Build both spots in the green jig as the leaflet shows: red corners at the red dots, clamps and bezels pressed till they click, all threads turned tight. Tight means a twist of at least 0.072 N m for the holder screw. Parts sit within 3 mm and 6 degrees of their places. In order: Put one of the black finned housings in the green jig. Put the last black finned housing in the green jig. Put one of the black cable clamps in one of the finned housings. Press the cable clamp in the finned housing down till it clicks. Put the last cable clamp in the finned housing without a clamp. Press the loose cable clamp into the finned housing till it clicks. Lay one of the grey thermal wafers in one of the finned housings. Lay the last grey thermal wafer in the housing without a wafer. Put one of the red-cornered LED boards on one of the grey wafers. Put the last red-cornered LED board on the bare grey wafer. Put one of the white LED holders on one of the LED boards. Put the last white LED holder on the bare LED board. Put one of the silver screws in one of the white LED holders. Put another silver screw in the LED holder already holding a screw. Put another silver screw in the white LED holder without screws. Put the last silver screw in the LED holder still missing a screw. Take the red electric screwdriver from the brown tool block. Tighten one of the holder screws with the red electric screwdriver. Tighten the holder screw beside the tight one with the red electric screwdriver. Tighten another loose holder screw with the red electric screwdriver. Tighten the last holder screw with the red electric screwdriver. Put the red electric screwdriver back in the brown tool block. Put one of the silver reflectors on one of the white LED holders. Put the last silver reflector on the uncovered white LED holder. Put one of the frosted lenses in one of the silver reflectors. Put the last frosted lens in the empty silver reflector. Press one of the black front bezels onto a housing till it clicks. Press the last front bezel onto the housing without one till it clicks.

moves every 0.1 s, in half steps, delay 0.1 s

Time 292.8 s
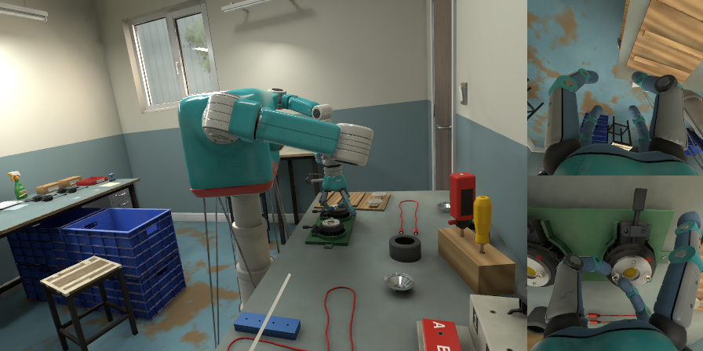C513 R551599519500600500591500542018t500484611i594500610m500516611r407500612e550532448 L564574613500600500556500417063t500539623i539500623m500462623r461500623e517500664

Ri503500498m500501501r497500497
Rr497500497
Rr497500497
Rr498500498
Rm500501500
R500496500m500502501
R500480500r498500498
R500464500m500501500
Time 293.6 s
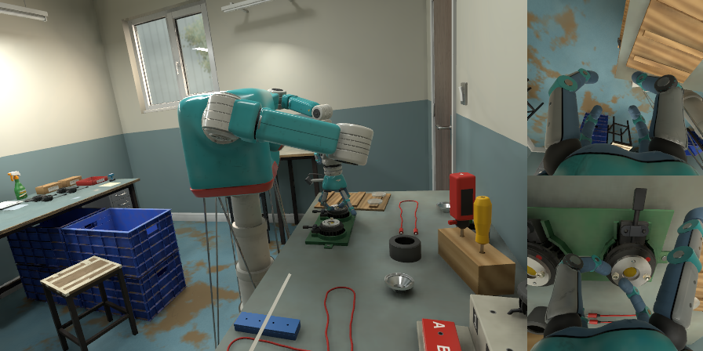C513 R551597519500600500591500542020t500484611i596500609m500517611r408500612e550531448 L564574613500600500556500417063t500539623i539500623m500462623r461500623e517500664

R498458500r498500498
R498462500r495500496
R498476500
hold
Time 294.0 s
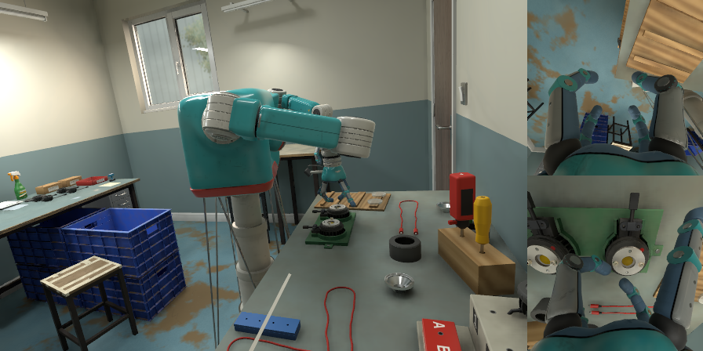C513 R551591519500600500591500542020t500484611i596500609m500517611r407500611e551527447 L564574613500600500556500417063t500539623i539500623m500462623r461500623e517500664

hold
hold
Rt500497503i499500501m500502503r500500499
Rt500486510i494500505m500513510r506500504
Rt500468515i485500511m500534515r514500510
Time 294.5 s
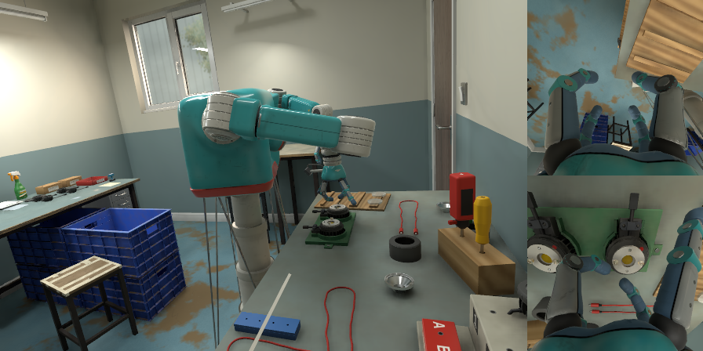C513 R551590519500600500591500542027t500480614i595500610m500520614r407500611e552527447 L564574613500600500556500417063t500539623i539500623m500462623r461500623e517500664

Rt500455511i480500513m500548510r519500511
Rt500458503i482500510m500544503r515500508
Rt500472497m500528497r509500503
Rt500487497r502500500
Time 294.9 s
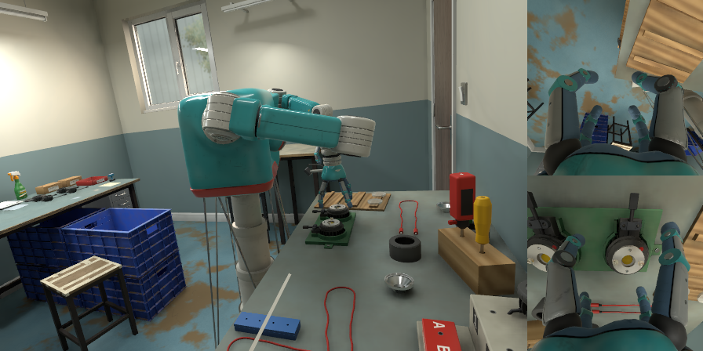C513 R551590519500600500591500542117t500435625i576500622m500565626r427500624e552527447 L564574613500600500556500417063t500539623i539500623m500462623r461500623e517500664

hold
hold
R503482494500504500500t500510500i491500500m500492500r507500499
R510466483500512498500t500513500i487500500m500488500r512500499
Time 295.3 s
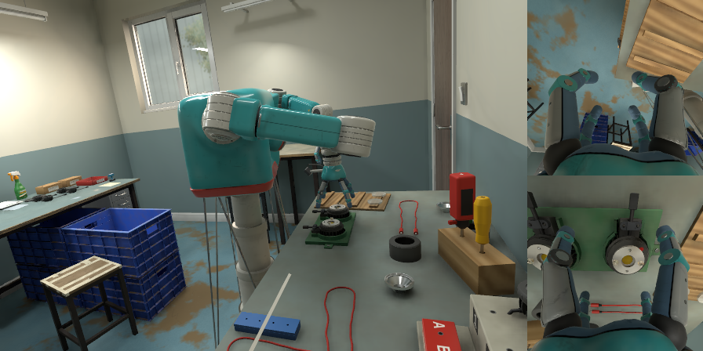C513 R551590519500600500591500542126t500427623i573500623m500572623r428500624e552527447 L564574613500600500556500417063t500539623i539500623m500462623r461500623e517500664

R524450463500526498500i488500500m500489500
R536442445500538500500t500508499i489500499m500490499r510500499
R548436430500548500500t500506500i488500500m500489500r512500500
R553436419500556500500t500505500i488500500m500489500r512500500
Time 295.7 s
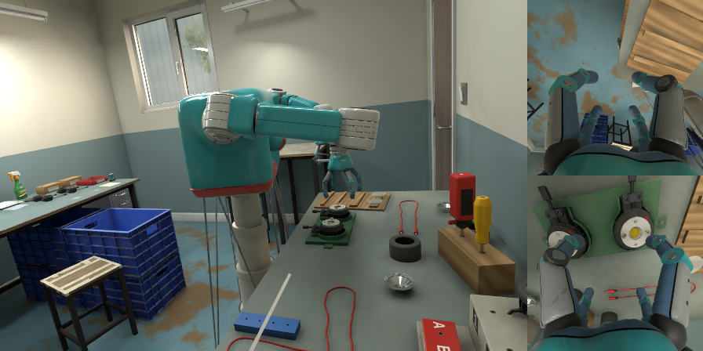C513 R558579510500600500598500521103t500442623i558500623m500558623r442500623e552522439 L564574613500600500556500417063t500539623i539500623m500462623r461500623e517500664

R557438415500560500500t500505500i487500500m500488500r513500500
R556442413500560500500t500506500i488500500m500489500r512500500
R558444413500560500500t500507500i488500500m500488500r512500500
R560446410500562500500t500508500i495500500m500489500r505500500
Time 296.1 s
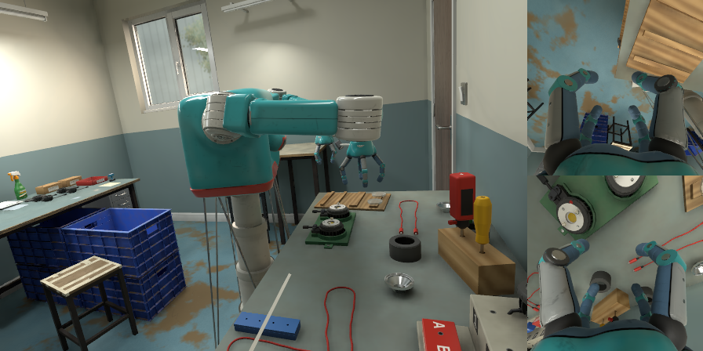C513 R571567492500600500597500477083t500449623i543500623m500545623r456500623e549514424 L564574613500600500556500417063t500539623i539500623m500462623r461500623e517500664

R560448410500562498500t500509500i495500500m500495500r505500500
R560450410498562498500t500509500i496500500m500496500r504500500
R560450408498564500500t500501500i498500500m500497500r502500500
R560454408500564500500t500501499i495500499m500494499r505500499
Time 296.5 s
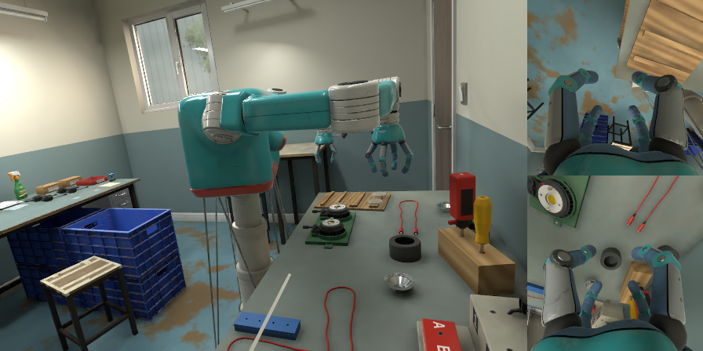C513 R586555470500600500572500431065t500459623i537500623m500537623r463500623e543506411 L564574613500600500556500417063t500539623i539500623m500462623r461500623e517500664

R562456408500564498500t500503500i499500500m500499500r502500500
R562460408500566498500t500505500i499500500r501500500
R564464408500566498500t500505500
R564470406498564500500t500501500i497500500m500498500r502500500
